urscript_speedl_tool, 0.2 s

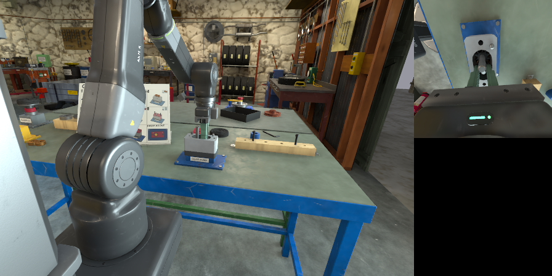R -3 270 710, 0 100 0, 19 0 98, 16. Base. Camera 367, 1 36 93, 100 -2 0

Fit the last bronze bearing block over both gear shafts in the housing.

speedl(in_tool([0.001, 0.002, -0.153, 0.00, 0.00, 0.00]), a=5)
rq_move(218)
set_base([0.000, 0.000, 0.00])
